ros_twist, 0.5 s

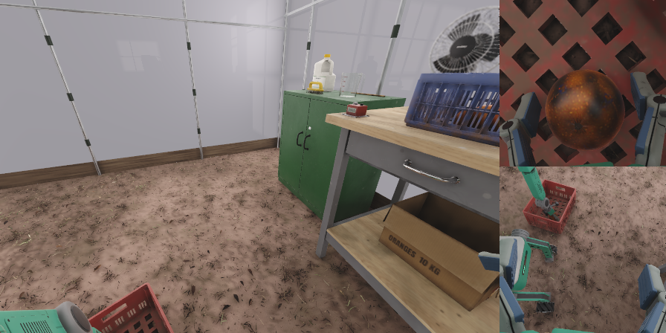R 387 -156 812, 8 80 -60, 98 -16 -8, 116. L 230 536 42, 26 22 -94, 65 -76 0, 93. Base. Head 28 26. Camera 122 43 1059, 80 42 -44, 46 -89 0

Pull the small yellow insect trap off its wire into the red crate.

right_twist: {linear: {x: 0.012, y: -0.011, z: 0.003}, angular: {x: 0.03, y: -0.04, z: -0.08}}
right_gripper: {position: 0.080}
left_twist: {linear: {x: -0.014, y: -0.008, z: 0.059}, angular: {x: 0.00, y: 0.00, z: 0.00}}
left_gripper: {position: 0.093}
cmd_vel: {linear: {x: 0.000, y: 0.000}, angular: {z: 0.000}}
head: {pan: 0.00, tilt: 0.00}
